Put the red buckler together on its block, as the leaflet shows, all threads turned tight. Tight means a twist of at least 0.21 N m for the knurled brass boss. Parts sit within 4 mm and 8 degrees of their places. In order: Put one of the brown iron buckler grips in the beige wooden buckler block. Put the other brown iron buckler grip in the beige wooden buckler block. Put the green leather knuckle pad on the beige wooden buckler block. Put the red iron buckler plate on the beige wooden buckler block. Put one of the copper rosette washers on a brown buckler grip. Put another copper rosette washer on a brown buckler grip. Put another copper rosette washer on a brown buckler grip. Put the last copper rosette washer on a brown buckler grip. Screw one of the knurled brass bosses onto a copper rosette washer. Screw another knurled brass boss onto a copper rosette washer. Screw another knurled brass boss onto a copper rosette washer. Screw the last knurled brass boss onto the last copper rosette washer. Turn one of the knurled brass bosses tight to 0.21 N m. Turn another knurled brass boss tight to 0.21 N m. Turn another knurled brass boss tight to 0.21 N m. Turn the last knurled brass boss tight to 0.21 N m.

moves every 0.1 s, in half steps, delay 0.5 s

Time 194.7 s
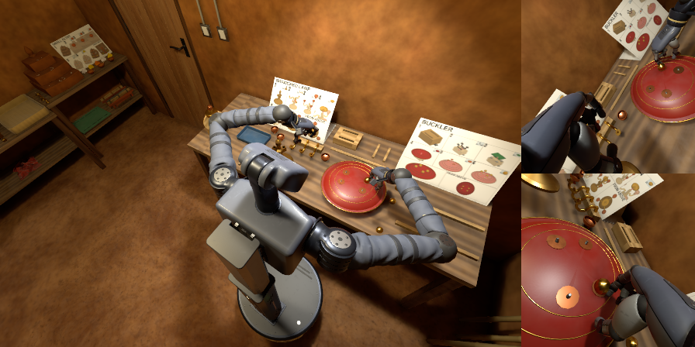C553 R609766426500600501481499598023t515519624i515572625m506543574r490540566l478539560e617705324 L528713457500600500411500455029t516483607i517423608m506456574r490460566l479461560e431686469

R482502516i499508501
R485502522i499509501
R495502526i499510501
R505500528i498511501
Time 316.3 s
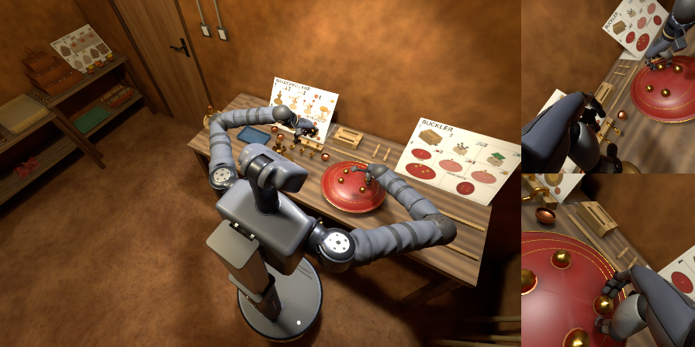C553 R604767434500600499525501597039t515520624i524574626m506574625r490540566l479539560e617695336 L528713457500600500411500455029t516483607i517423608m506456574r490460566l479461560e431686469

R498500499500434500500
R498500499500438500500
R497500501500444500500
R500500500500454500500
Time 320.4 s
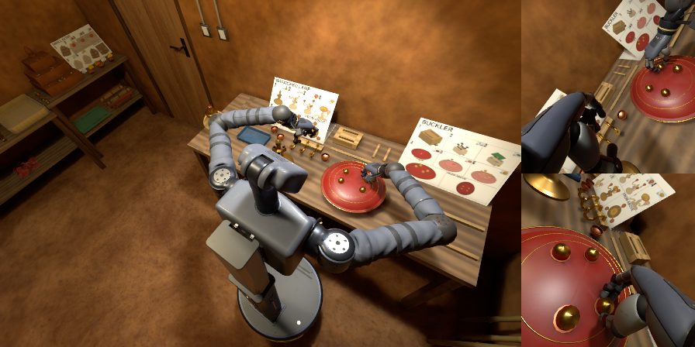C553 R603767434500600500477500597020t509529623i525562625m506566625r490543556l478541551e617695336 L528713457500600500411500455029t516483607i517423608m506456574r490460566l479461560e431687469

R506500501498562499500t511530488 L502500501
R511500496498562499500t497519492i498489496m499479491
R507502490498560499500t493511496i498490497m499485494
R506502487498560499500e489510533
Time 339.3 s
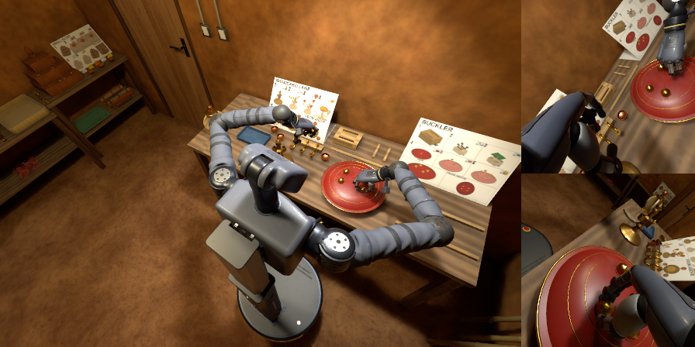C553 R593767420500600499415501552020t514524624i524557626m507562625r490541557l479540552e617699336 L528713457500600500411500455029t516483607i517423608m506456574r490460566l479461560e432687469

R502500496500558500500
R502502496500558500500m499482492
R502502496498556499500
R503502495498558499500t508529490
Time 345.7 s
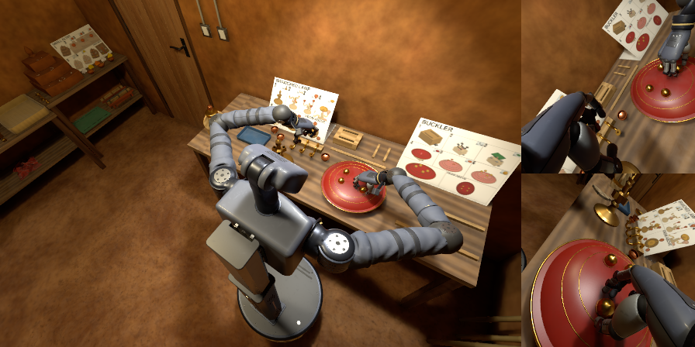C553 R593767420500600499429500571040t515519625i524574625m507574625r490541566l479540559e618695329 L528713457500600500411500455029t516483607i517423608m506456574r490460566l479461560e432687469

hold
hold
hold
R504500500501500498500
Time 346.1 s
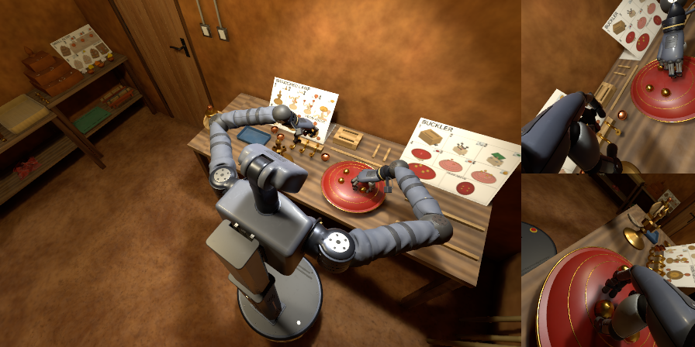C553 R593767420500600500408500539040t515519625i524574625m507574625r490541566l479540559e616698337 L528713457500600500411500455029t516483607i517423608m506456574r490460566l479461560e431687469

R508500502t500505500i499496500m500496500
R505498503m500495500
Rt500505500i500496500m500495500
Rt500505500i500496500m500495500
R500500500t500505500i500496500m500495500
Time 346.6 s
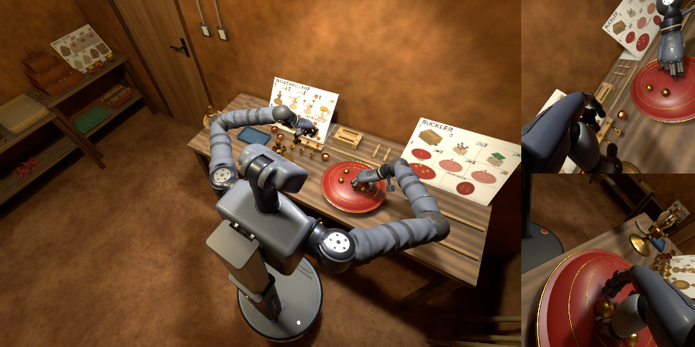C553 R593767420500600500405500532040t515519625i524574625m507574625r490541566l479540559e616699340 L528713457500600500411500455029t516483607i517423608m506456574r490460566l479461560e431687469

Rt500500499i500496500m500495500
Rt500499499i500496500m500495500
Ri500496500m499500500
Ri500496500m500501500
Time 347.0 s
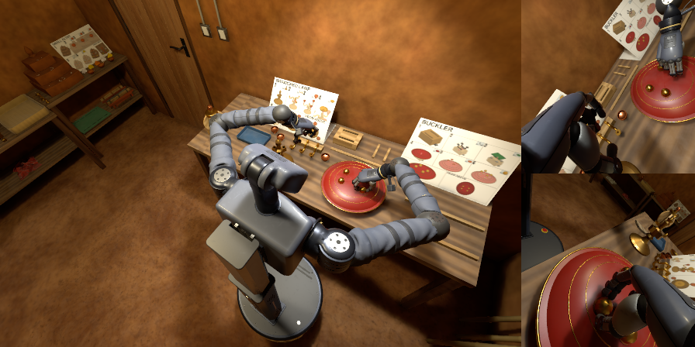C553 R594767420501600500405501532030t515524625i524570625m507569625r490541566l479540559e616699340 L528713457500600500411500455029t516483607i517423608m506456574r490460566l479461560e431687469

Ri500501500m500499499
Rt501512498i499496499m500493498r500500498l500500499
Rt501518496i499492498m499490497r500500497l500500497
Rt501515496
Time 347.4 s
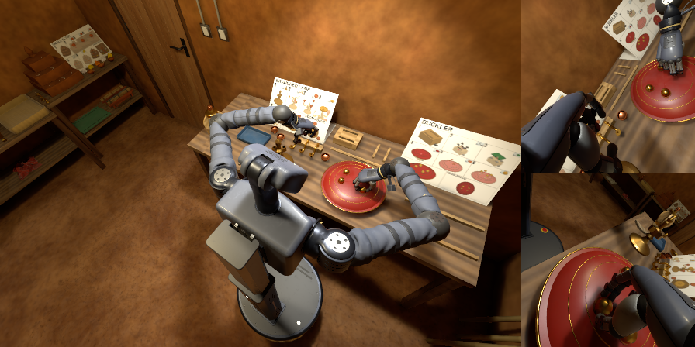C553 R594767420501600500405501532026t515524624i524565625m507565626r490541566l479540559e616699340 L528713457500600500411500455029t516483607i517423608m506456574r490460566l479461560e431687469

Rt501517495i499492497m500491496r500500497l501500498
Rt502520494i498491497m500490496r500500497l501501498
Ri498490497m500489496l501501498
Rt502522493i498489496m500488495r500500497l500500498
R500500500500504500500t502523493i498488496l500500498
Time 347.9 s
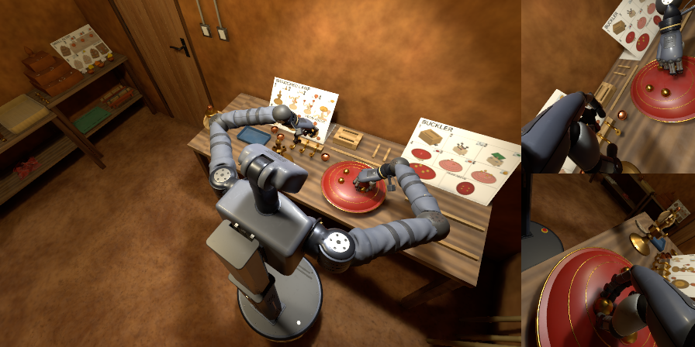C553 R594767420501600500405501532022t515526624i524563625m506564625r490541564l479540557e616699340 L528713457500600500411500455029t516483607i517423608m506456574r490460566l479461560e431687469

R500500500500524500500t502524493m499487495r500500497l500500498e506490483
R501500498500546500500t502524492l500500498
R501500498500556500500t503526491i498488496m499486494r500501498l500501498
R502500501500558500500t506529490i498487496m500484493
R502500501501558498500t507530489i498486495r499501499e507478466
R502500501501558498500t510530489m499483492r499501499
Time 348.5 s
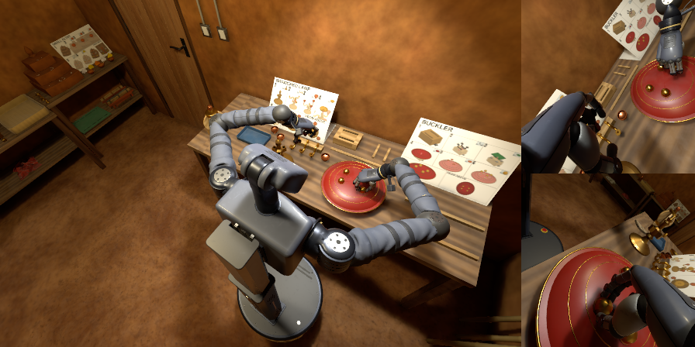C553 R594767421501600500406501533021t515526624i523563625m507563625r490540560l479540554e616699340 L528713457500600500411500455029t516483607i517423608m506456574r490460566l479461560e431687469

R504500502502558501500t512530489i497488495 L500500500
R504500502502556501500e503468484
R504500500500544500500t516530489i497489496m497482492r500502499
R503500499500528500500
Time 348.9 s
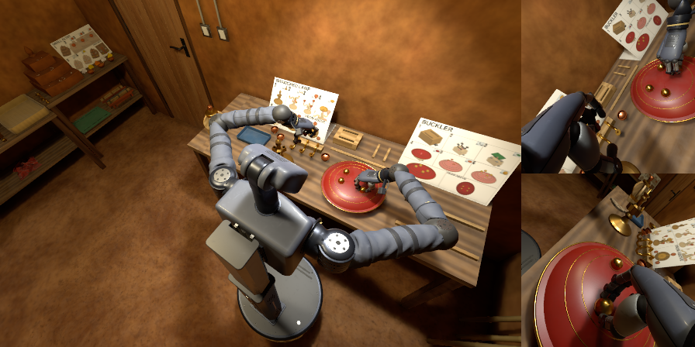C553 R594767420500600499424501565021t510527624i524562625m507564626r490541557l479541551e618696332 L528713457500600500411500455029t516483607i517423608m506456574r490460566l479461560e431687469

R501500498500522500500t517530489i498486495
R498500499498520499500
R498500499498520499500
R498500499498522499500e502508496
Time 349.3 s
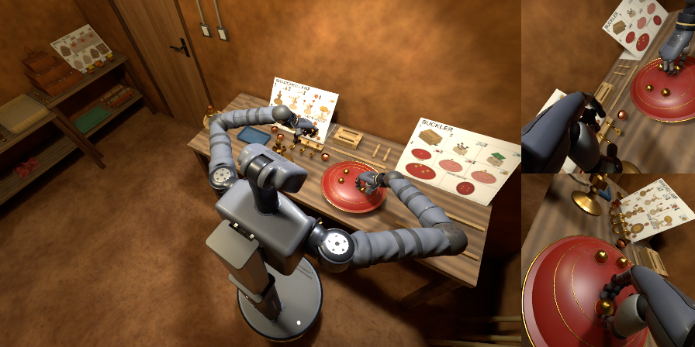C553 R594767420500600500457500590020t506527623i524561625m508565626r490542557l478541551e619690327 L528713457500600500411500455029t516483607i517423608m506456574r490460566l479461560e431687469

R499500497498534499500
R501500498498550499500
R501500498500558500500
R501500498501558498500t513530488i496487495
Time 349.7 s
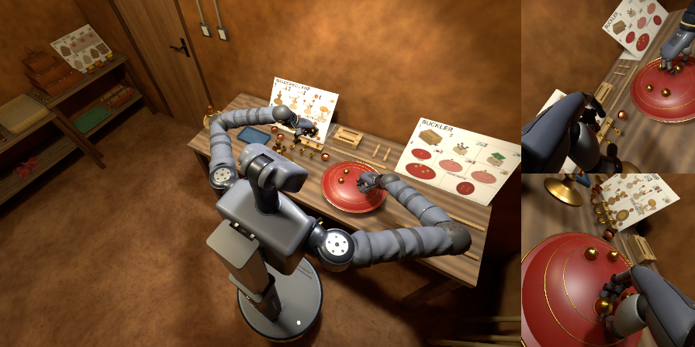C553 R594767421500600500474500596020t510528623i525562625m505563625r490543556l478541551e619688326 L528713457500600500411500455029t516483607i517423608m506456574r490460566l479461560e431687469

R503500499500546500500
R505500498500532500500t506527489m500480490
R508500497498524499500t497519493m500479490
R507502490498522499500t491506498i498492497m500485493
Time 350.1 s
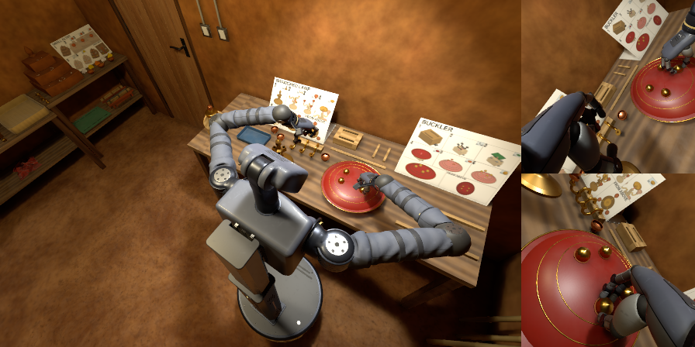C553 R594767421500600499497501600020t513527624i525561625m505564626r490543556l478541551e619690325 L528713457500600500411500455029t516483607i517423608m506456574r490460566l479461560e431687469

R506500487498522499500t491507498i498489496m499483493
R507502485498524499500t491508498
R509502486498536499500t492508497i499488496m499482492 L503498495
R509502486498550499500t492509496i499487496m500480491
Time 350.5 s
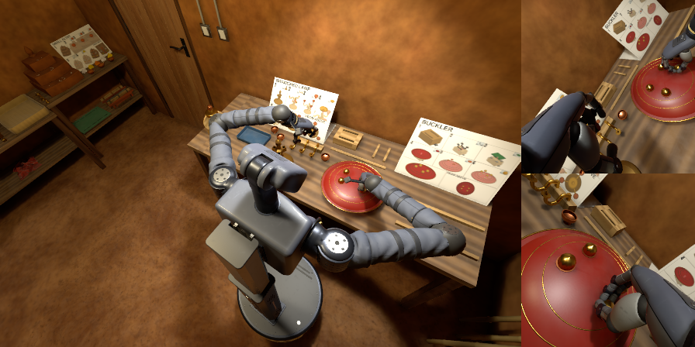C553 R593766422500600500529500596000t528548617i523556623m505563625r490543556l478541551e618694327 L528713458500600500411500455029t516483607i517423608m506456574r490460566l479461560e431687469

R509504486496558500500t493510495e493508539 L503498495
R507504485496558500500t492512495i497487495m499478490e492508542
R503506484496546498500e493506534
R500506485496530498500i497487494e494510522 L498498495
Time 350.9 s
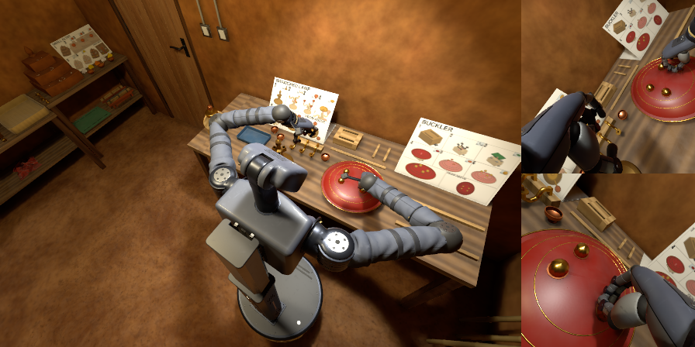C553 R593766422500600501543500590000t527549617i522556624m505562626r490543556l478541551e618695329 L528713458500600500411500455029t516483607i517423608m506456574r490460566l479461560e431687469

R501506483496522500500i498486494m503479490e495506515 L500496496
R501508483495520502500t492512494
R499508484495520502500t492513494
R493508486495520502500i496485494m496479490
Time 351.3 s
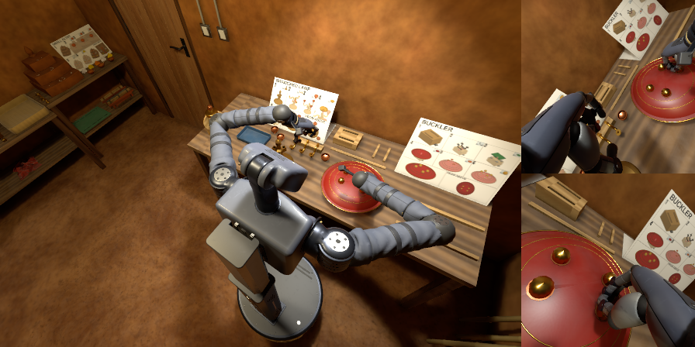C553 R594766422499600501574500567000t527548618i524555625m507562627r490543556l478541551e617697337 L528713458500600500411500455029t516483607i517423608m506456574r490460566l479461560e432687469

R493508486496514500500
Rt491513494
Rm497479490
hold
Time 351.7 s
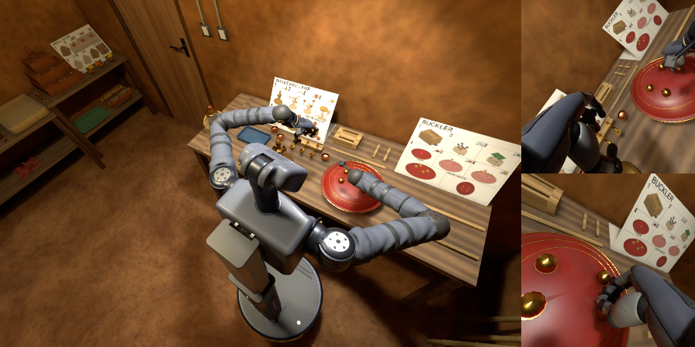C553 R595766422500600501585499553000t528549618i525555625m509561627r490543556l478541551e616698341 L528713458500600500411500455029t516483607i517423608m506456574r490460566l479461560e432687469

R499498497500500500500
hold
hold
Rm504487493
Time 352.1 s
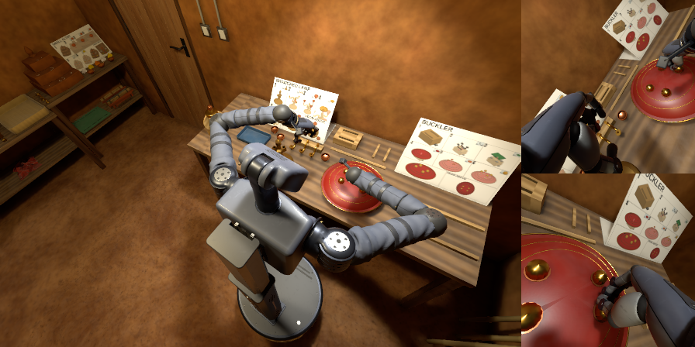C553 R595766422501600501590499544000t528549619i525555625m507560627r490543556l478541551e615699343 L528713458500600500411500455029t516483607i517423608m506456574r490460566l479461560e432687469

hold
Ri496483493
Rm502487493
R498498499500500500500t494512493i495484494
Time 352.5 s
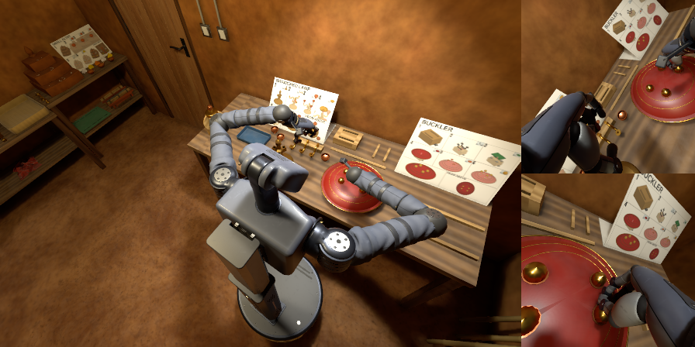C553 R596765423501600502590498543000t525550619i525556625m501553625r490543556l478541551e615699343 L528713458500600500411500455029t516483607i517423608m506456574r490460566l479461560e432687469

Ri494485494
Rt494512492
Rt495511492
hold
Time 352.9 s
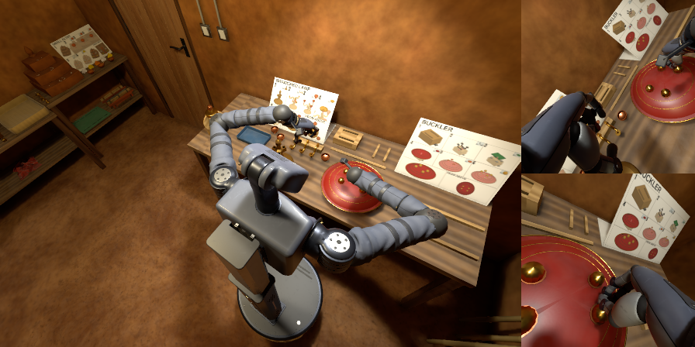C553 R597765422501600502590498543000t525550619i525556626m504552624r490543556l478541551e615699343 L528713457500600500411500455029t516483607i517423608m506456574r490460566l479461560e432687469

R498498499500500500500t496510492i497486494
Rt496510493i498487495
hold
Rt496510493
Rt497509493i498489496
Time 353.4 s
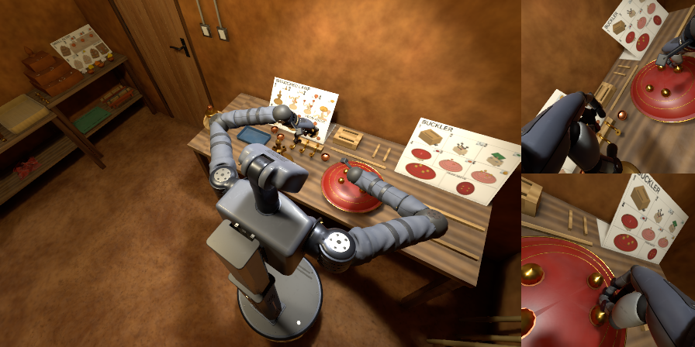C553 R597765422502600503590497543000t523549618i523556626m502548623r490543556l478541551e615699343 L528713457500600500411500455029t516483607i517423608m506456574r490460566l479461560e431687469

Rt497503497i499494498m502496497r500499501l500500501
Rt496487503i501508502m503509501r500500503
Rt496473505i501518503m503523503r500498508l501498504
Rt497472505i501523503m502525503r500498505l501498507
Rt498473506i500517501m501519502r500499503
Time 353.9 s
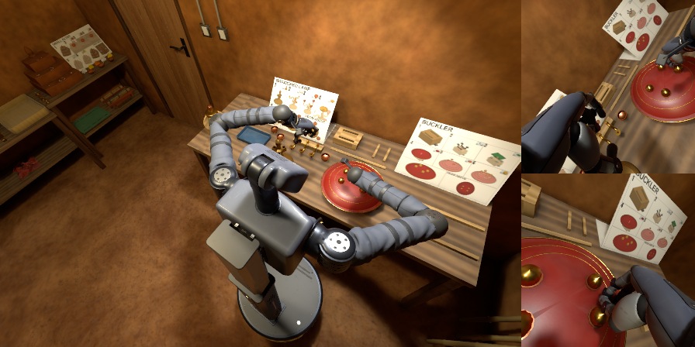C553 R598764422503600503590496542000t521549616i523555625m503547622r490543556l478541551e615699342 L528713457500600500411500455029t516483607i517423608m506456574r490460566l479461560e431687469

Rt498475506i500508499m501508500r500500502
Rt498472507i500501499m500502500r500500502l500500502
Rt498471507i500498499r500500502
Ri500498499r500500502
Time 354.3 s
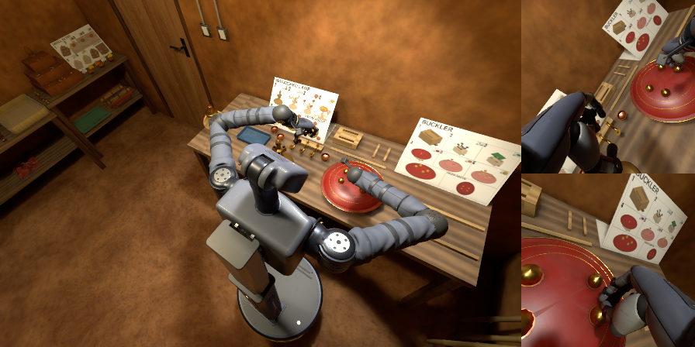C553 R598764422503600504590496543001t517542617i524562627m505556624r490542559l478541553e615699342 L528713457500600500411500455029t516483607i517423608m506456574r490460566l479461560e431687469

R488514492t499471506r500499501
R481522489491486505500t499470505i500499499r500499501
R471530482488470508500t499469504
R470534480491458505500t499465503
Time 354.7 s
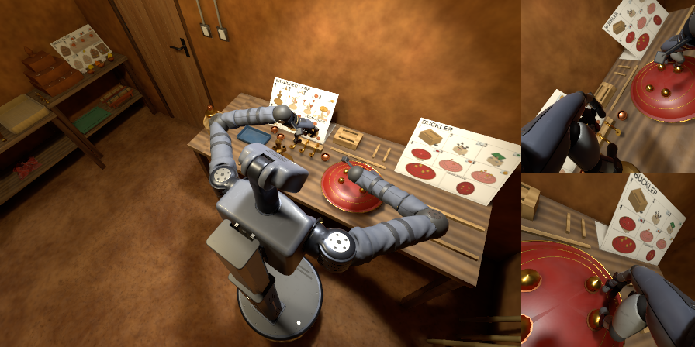C553 R599763423503600504591496542027t516533618i524578628m506574625r490541564l479539559e615698342 L528713457500600500411500455029t516483607i517423608m506456574r490460566l479461560e431687469

R475532482494448504500t498459504
R482530483494440504500t498453504i500499499e510494454
R483530484494436504500t499450504e509492451
R486530483494434504500t499447503e507492457
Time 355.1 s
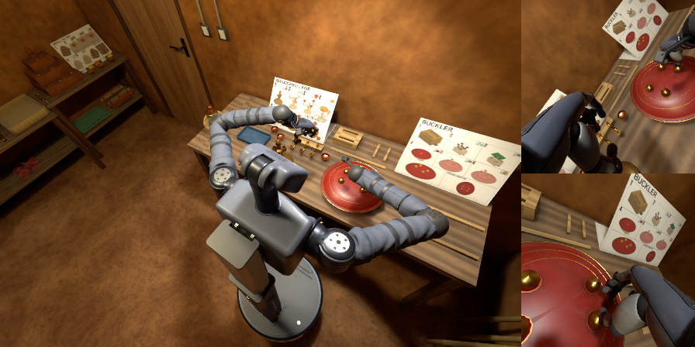C553 R598762423502600503589496545024t516535622i524575626m506574625r490540566l479539560e615698342 L528713457500600500411500455029t516483607i517423608m506456574r490460566l479461560e431687469

R488532479494432504500t500445501
R489532477495434502500
R489532475495434502500t502446501
R493534472492436503500t503449501
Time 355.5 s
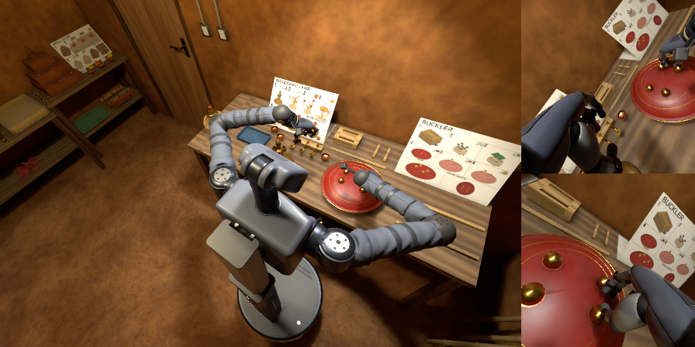C553 R596763423501600502568498573018t516541620i524574626m506574625r490540566l479539560e617696334 L528713457500600500411500455029t516483607i517423608m506456574r490460566l479461560e431687469

R496534470492438503500t504450501 L503498495
R500534471495442502500t505451501e501490498
R503534470495448502500t506452502e501500503
R504534471495458502500t506453502
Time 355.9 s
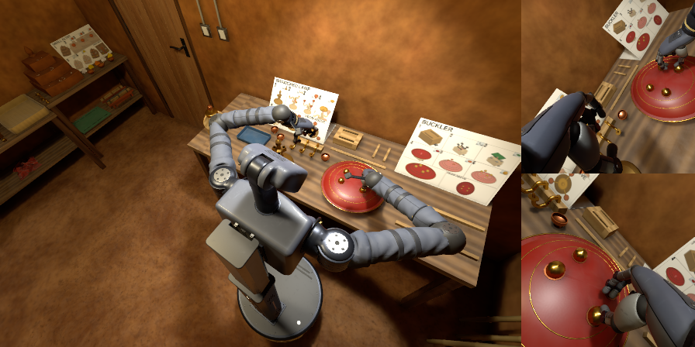C553 R595762424501600502526498597021t515538621i524574625m506574625r490540566l479539560e619692327 L528713458500600500411500455029t516483607i517423608m506456574r490460566l479461560e431687469

R506534472496466500500t507454502
R505534474496478500500t507454502
R505534474493490501500t507455502
L504498495
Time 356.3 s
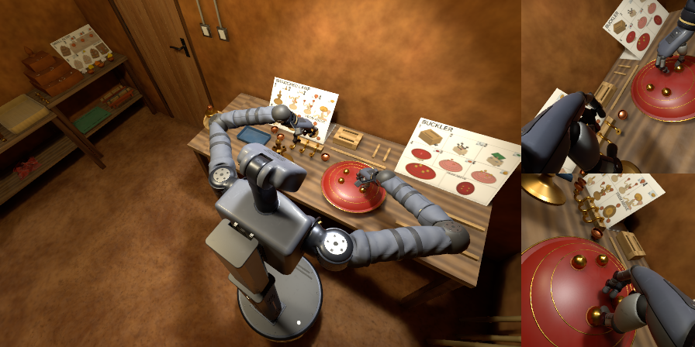C553 R594762424501600502480499598022t515537621i524574625m506574625r490540566l479539560e619688326 L527713458500600500411500455029t516483607i517423608m506456574r490460566l479461560e431687469

Rt507456502
Rt506457503
R507542466t504458503
R513558453t502459503m500499500
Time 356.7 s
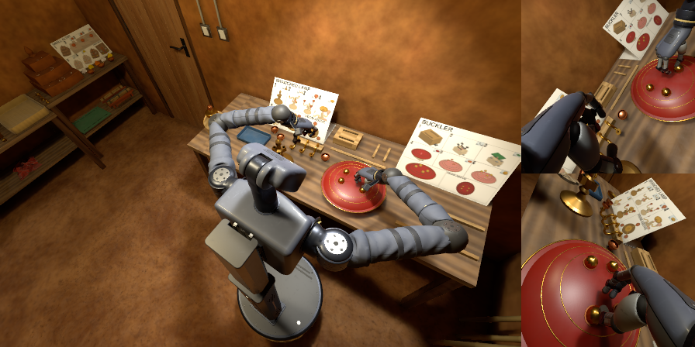C553 R593762424501600503457498590021t517537621i524574625m506574625r490540566l479539560e618689327 L527713458500600500411500455029t516483607i517423608m506456574r490460566l479461560e431687469

R514564451t499479506i500496500m500495500
R510560459t498480508m500495500
Rt499478510i500496500m500495500
Rt500476512i500496500m500495500
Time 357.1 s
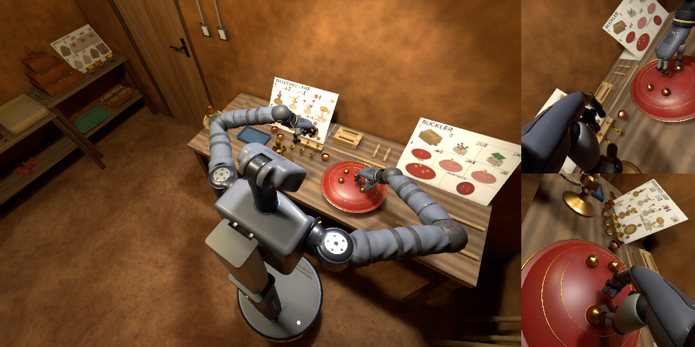C553 R594763424501600502456498590021t517538620i524574625m506574625r490540566l479539560e618690327 L527713458500600500411500455029t516483607i517423608m506456574r490460566l479461560e431687469

Rt500475513i500499500m500499500
Rt500475513i500501500 L505502504
R502548486t500476513
R502548486t500477513 L505502503
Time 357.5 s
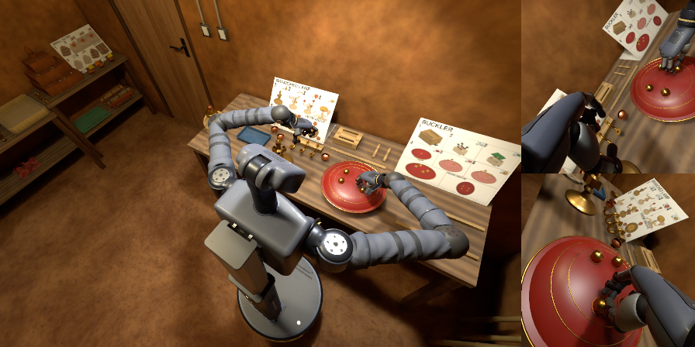C553 R595765419501600503456498590001t515553612i524570625m506569625r490540566l479539560e619691324 L527712457500600500411500455029t516483607i517423608m506456574r490460566l479461560e431687469

hold
hold
Rt499477513
hold
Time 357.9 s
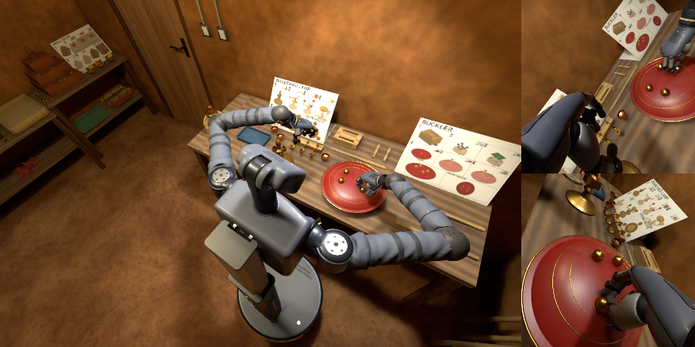C553 R595765419501600503456497590000t515556611i524571625m506570626r490540566l479539560e619691323 L527712457500600500411500455029t516483607i517423608m506456574r490460566l479461560e432687469

R502548486 L507502503
Rt499477512
Rt499477512
Rm500498499
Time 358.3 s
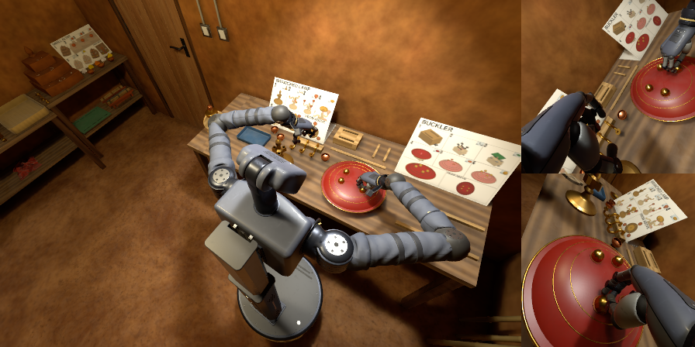C553 R595765419500600503456497590000t516557612i524571625m506570626r490540566l479539560e619691323 L527712457500600500411500455029t516483607i517423608m506456574r490460566l479461560e431687469

hold
hold
Rm500499500
Rt499475513
Rt500478511i499496499m500496498r500500499l500500499
Rr500500498l500500498
hold
Rr500501498
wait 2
R503548488491520500500
R503548488491542500500
R503548488491552500500
R503546488490552502500
R506546487490554502500e499518506
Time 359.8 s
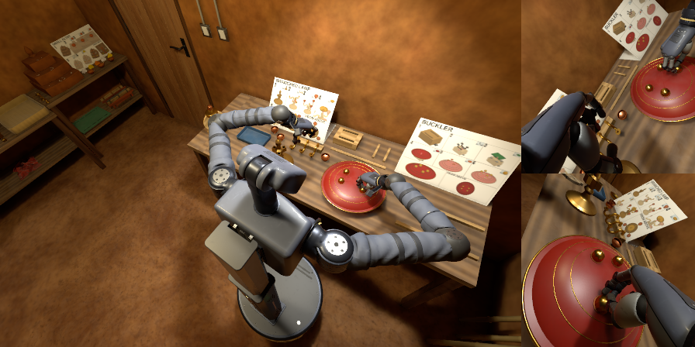C553 R595765419500600504456497590000t516559611i524570625m506570625r490541563l478539558e619691323 L527712457500600500411500455029t516483607i517423608m506456574r490460566l479461560e431687469

R508546488491552500500
R509546489491540500500
R509546489490528502500
R509546489490522502500 L509504504
